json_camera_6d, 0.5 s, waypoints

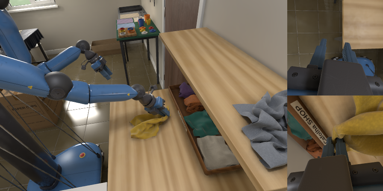R 120 98 831, 67 51 54, -73 34 59, 9. L -220 -128 994, 54 66 53, -4 65 -76, 38. Base. Camera 668, -8 -76 -65
{"right": {"position": [0.120, 0.098, 0.831], "rotation": [-0.118, 0.793, -0.597, -0.731, 0.338, 0.593], "gripper": 0.009}, "left": {"position": [-0.220, -0.128, 0.994], "rotation": [0.841, -0.389, -0.375, -0.041, 0.647, -0.762], "gripper": 0.038}, "base": [0.000, 0.000, 0.000]}

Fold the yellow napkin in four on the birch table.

{"right": {"position": [0.121, 0.103, 0.836], "rotation": [-0.115, 0.796, -0.594, -0.724, 0.343, 0.599], "gripper": 0.022}, "left": {"position": [-0.220, -0.128, 0.994], "rotation": [0.841, -0.389, -0.375, -0.041, 0.647, -0.762], "gripper": 0.038}, "base": [0.000, 0.000, 0.000]}
